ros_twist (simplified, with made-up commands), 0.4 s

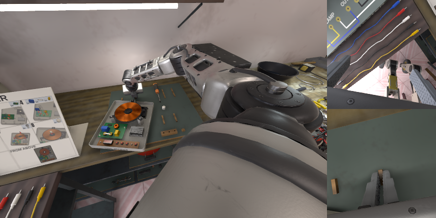R 597 -406 827, 34 -27 -90, -62 -78 0, 8. L 404 294 1081, 0 0 -100, 0 -100 0, 110. Base. Head -52 45. Camera 91 -65 1289, 43 -56 -71, -79 -62 0

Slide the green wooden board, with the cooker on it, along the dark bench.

right_twist: {linear: {x: 0.005, y: -0.019, z: 0.000}, angular: {x: -0.02, y: -0.02, z: -0.07}}
right_gripper: {position: 0.023}
left_twist: {linear: {x: 0.000, y: 0.000, z: 0.000}, angular: {x: 0.00, y: 0.00, z: 0.00}}
left_gripper: {position: 0.110}
cmd_vel: {linear: {x: -0.001, y: 0.001}, angular: {z: 0.002}}
head: {pan: 0.00, tilt: 0.00}
